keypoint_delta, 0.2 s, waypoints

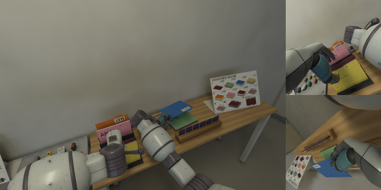R 115 669 701, 74 2 67, 13 98 -17, 0, tips 21 50 152, 34 67 154, 9 66 154. L -188 588 434, -13 94 31, 33 33 -88, 64, tips 21 -15 154, 34 -100 154, 9 -101 154. Base. Camera 822, -6 55 83, 99 10 0

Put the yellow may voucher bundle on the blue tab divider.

R523530523509509491509508488t501527488i498490496m498486493 L500500500502502497499499505t500500500i500500500m500500500 B500500500
